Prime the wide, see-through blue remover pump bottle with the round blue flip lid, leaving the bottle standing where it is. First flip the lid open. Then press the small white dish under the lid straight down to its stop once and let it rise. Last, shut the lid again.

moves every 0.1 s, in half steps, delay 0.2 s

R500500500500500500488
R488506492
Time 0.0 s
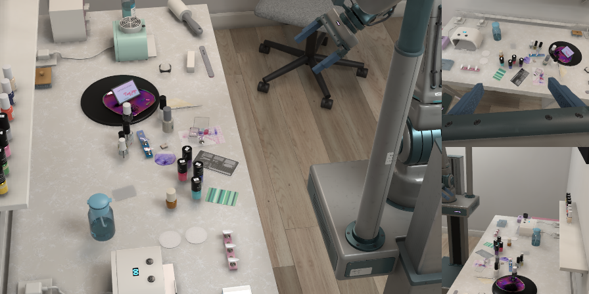C543 R558781639424562481468489594110e615687585

R468518478498504501481
R442530462
R425540450496506501487
R415544443
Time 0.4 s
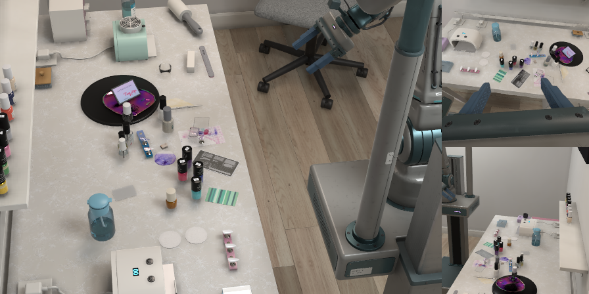C543 R554784637423562481469490595086e615687585

R413546442496506501488
R412544440
R414544439498506501488
R414542439498506501500
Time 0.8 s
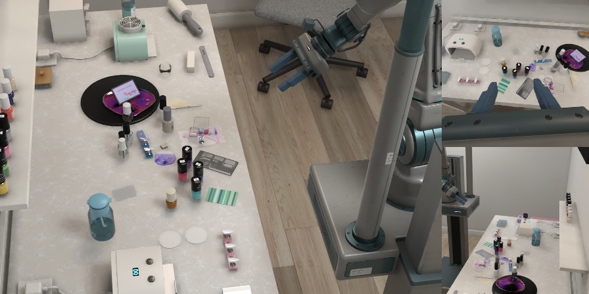C543 R537792625422561483472492596061e610688587

R414542439497506503488
R414542439497506503500
R413544437498506501487
R411542438498506501500
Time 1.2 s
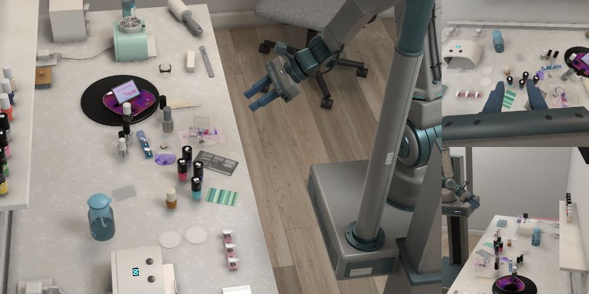C543 R520801612421559484476493597037e603690592

R411542438496504501476
R412542440497504503500
R413544442499506503500
R413544442498506501500
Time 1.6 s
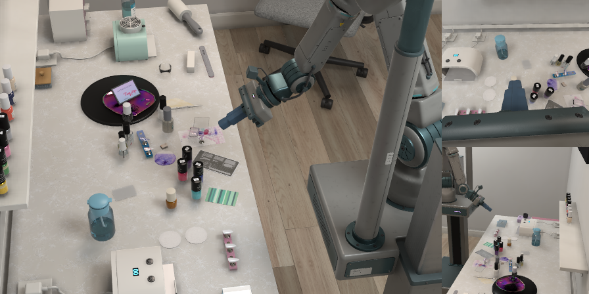C543 R503810600420559485479496598000e589696597

R411544443498506501500
R412546444497506503500
R412548446497506503500
R413550448
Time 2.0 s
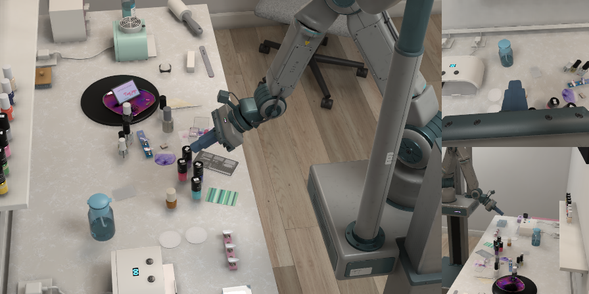C543 R485819588420558488483497598000e572704596

R412552451499506503500e413558454
R416556456499506503500e417558442
R421556462497506503500e423558436
R433552477e438556447
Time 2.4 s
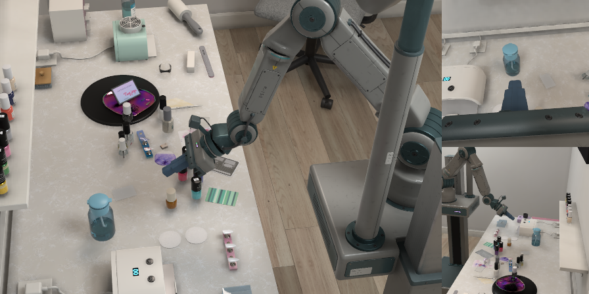C543 R468830577418557489486498599000e555715591

R447544486498504501500e453548458
R467528493498504501500e470532473
R486512497
hold
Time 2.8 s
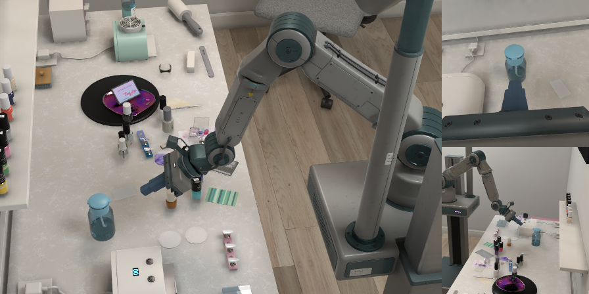C543 R455840571418556490489500599000e542726580

hold
hold
R471516498496496512500
R442532495492492523500
R425544495492490529500
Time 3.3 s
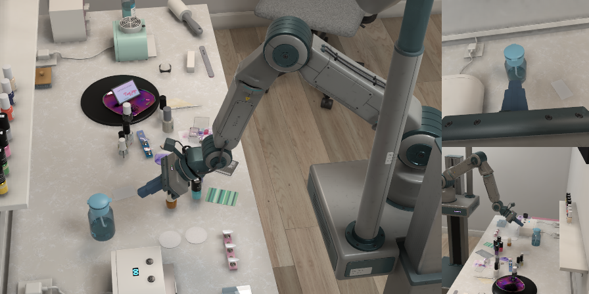C543 R454841571418556491489500599000e540728578

R429536494494492528500
R448524493497494519500
R463514498
R478502500
